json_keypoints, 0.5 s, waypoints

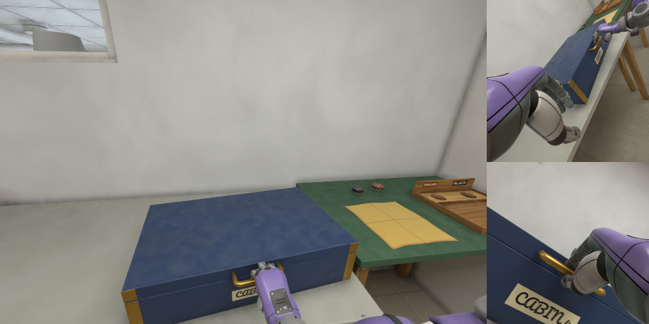R 532 -143 119, 78 0 -63, 63 0 78, 0, tips 15 45 122, 21 55 126, 4 52 124, -13 53 123. L 379 341 242, 15 -19 -97, -62 74 -24, 32, tips 14 -23 124, 21 -70 125, 4 -70 125, -13 -71 121. Base. Head -14 20. Camera 187 -23 562, 91 -23 -34, -24 -97 0
{"right": {"points": [439.1, -143.4, 194.3, 526.1, -143.3, 111.1, 538.7, -143.4, 126.6], "thumb": [14.5, 45.4, 122.1], "index": [20.8, 54.6, 125.5], "middle": [4.4, 52.1, 123.8], "ring": [-12.8, 53.4, 122.8]}, "left": {"points": [360.3, 363.0, 358.6, 362.6, 359.9, 235.9, 394.9, 321.4, 248.4], "thumb": [14.5, -23.4, 124.1], "index": [21.3, -70.1, 124.9], "middle": [4.0, -70.3, 125.1], "ring": [-12.8, -71.0, 121.4]}, "base": [0.0, 0.0, 0.000], "head": [-0.244, 0.348]}

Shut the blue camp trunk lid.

{"right": {"points": [435.2, -142.6, 192.3, 521.2, -143.0, 108.0, 534.0, -143.0, 123.4], "thumb": [14.7, 42.4, 121.8], "index": [20.9, 56.9, 125.3], "middle": [4.4, 54.6, 123.4], "ring": [-13.1, 56.2, 122.7]}, "left": {"points": [359.9, 363.2, 358.8, 362.1, 360.2, 236.0, 394.5, 321.6, 248.6], "thumb": [14.7, -24.0, 124.1], "index": [21.2, -69.3, 124.9], "middle": [4.0, -70.4, 125.0], "ring": [-12.0, -70.8, 121.3]}, "base": [-0.1, 0.0, 0.000], "head": [-0.244, 0.349]}
